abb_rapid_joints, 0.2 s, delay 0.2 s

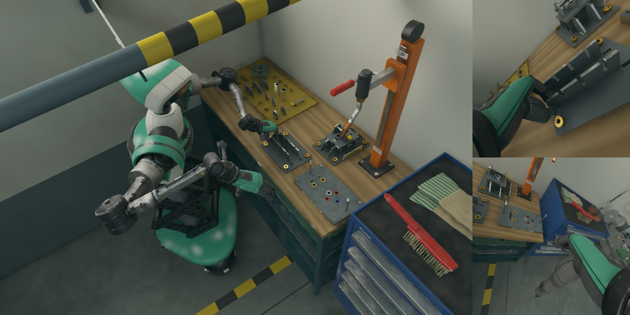R joints 53 113 -21 128 100 -64 30, 420 -355 278, 0 0 -100, 100 0 0, 96, tips 15 -12 123, 21 106 124, 4 106 125, -13 107 122, -28 104 102. L joints 78 38 -85 117 31 -104 102, 492 116 32, 2 8 -100, -87 -50 -6, 1, tips 15 -38 124, 24 -53 126, 6 -54 125, -10 -43 56, -22 -42 51. Torso joints 192. Base. Camera 503 -985 1217, -12 64 -76, 99 1 -15
T_ROB_R: MoveAbsJ [52.8,113.1,-21.3,127.8,99.8,-63.9,30.2], vmax, fine, tool0;
T_ROB_R: g_MoveTo 96.0;
T_ROB_R: Set_thumb [14.9,-12.0,123.1];
T_ROB_R: Set_index [21.1,105.6,124.2];
T_ROB_R: Set_middle [3.9,106.3,125.3];
T_ROB_R: Set_ring [-12.6,106.7,121.6];
T_ROB_R: Set_little [-28.2,104.3,102.2];
T_ROB_L: MoveAbsJ [78.1,37.7,-84.9,116.8,31.5,-104.2,102.0], vmax, fine, tool0;
T_ROB_L: g_MoveTo 0.6;
T_ROB_L: Set_thumb [15.1,-38.1,123.7];
T_ROB_L: Set_index [24.1,-53.4,125.7];
T_ROB_L: Set_middle [6.2,-53.9,124.7];
T_ROB_L: Set_ring [-10.3,-43.1,56.0];
T_ROB_L: Set_little [-21.9,-41.5,50.8];
Set_torso [192.1];
Set_base [0.0,0.0,0.0];

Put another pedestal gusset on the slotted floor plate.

T_ROB_R: MoveAbsJ [52.7,113.1,-21.2,127.8,99.9,-63.9,30.2], vmax, fine, tool0;
T_ROB_L: MoveAbsJ [78.1,37.7,-84.9,116.7,31.6,-104.2,102.0], vmax, fine, tool0;
T_ROB_L: g_MoveTo 3.9;
T_ROB_L: Set_thumb [15.0,-35.8,123.9];
T_ROB_L: Set_index [24.1,-55.6,125.9];
T_ROB_L: Set_middle [6.1,-55.8,125.0];
T_ROB_L: Set_ring [-10.7,-42.6,55.7];
T_ROB_L: Set_little [-21.5,-41.5,50.7];
Set_base [-0.2,-0.1,0.0];
